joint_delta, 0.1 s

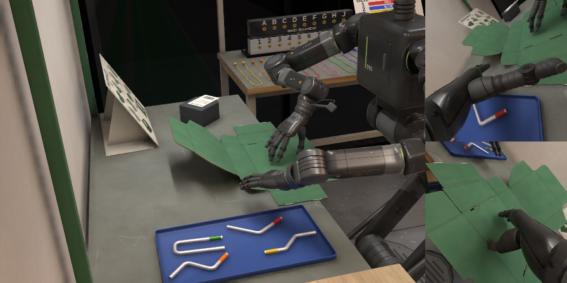R joints 62 25 -88 123 27 -87 77, 359 10 873, -2 -1 -100, 95 32 -2, 80, tips 20 29 124, 22 118 119, 4 132 118, -14 121 116, -36 119 90. L joints 54 57 -57 76 111 -56 -59, 529 307 895, 9 -17 -98, -50 85 -19, 96, tips 122 -1 36, 26 -140 101, 5 -152 103, -17 -142 101, -36 -121 88. Torso joints 321. Base. Camera 892 1388 1646, -17 -88 -44, -97 21 -6

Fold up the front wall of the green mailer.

R488498492490486507501501t500500500i500502499m500500500r500500500l499502497 L541384509313503432381500t500501494i501496496r500501500l500501501 B500500500
